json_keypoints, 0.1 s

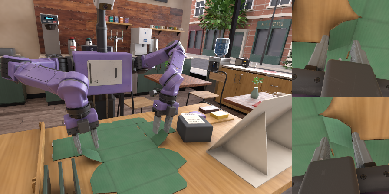R 602 -169 51, -1 13 -99, 4 -99 -13, 44. L 588 124 52, 0 -13 -99, 5 -99 13, 44. Base. Camera 1131 -217 401, -85 41 -31, 42 91 5
{"right": {"points": [603.0, -184.5, 170.0, 600.9, -137.2, 55.3, 603.7, -200.6, 46.9]}, "left": {"points": [587.8, 139.3, 170.6, 590.0, 92.1, 55.7, 586.7, 155.5, 47.4]}, "base": [0.0, 0.0, 0.000]}

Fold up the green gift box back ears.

{"right": {"points": [602.7, -175.1, 187.6, 599.9, -111.3, 81.3, 602.6, -170.7, 63.7]}, "left": {"points": [587.4, 130.2, 188.1, 590.3, 66.6, 81.8, 587.2, 125.9, 64.3]}}
